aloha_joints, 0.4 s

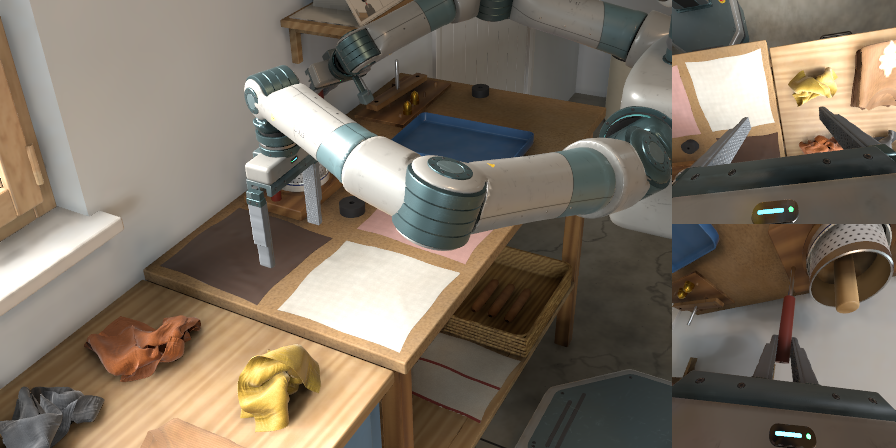R joints 106 0 -108 70 -121 87 -79, 836 -16 209, 69 -38 -62, 49 87 0, 23. L joints 138 69 -126 95 107 -98 23, 529 533 227, 0 0 -100, 0 100 0, 128. Torso joints 599. Base. Camera -192 1446 990, 48 -69 -54, -85 -53 -7
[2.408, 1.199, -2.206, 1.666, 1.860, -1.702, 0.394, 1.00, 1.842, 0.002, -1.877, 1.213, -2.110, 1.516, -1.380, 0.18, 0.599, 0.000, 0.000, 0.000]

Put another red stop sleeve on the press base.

[2.408, 1.199, -2.206, 1.667, 1.860, -1.702, 0.394, 1.00, 1.828, 0.002, -1.886, 1.219, -2.122, 1.510, -1.364, 0.11, 0.599, 0.000, 0.000, 0.000]
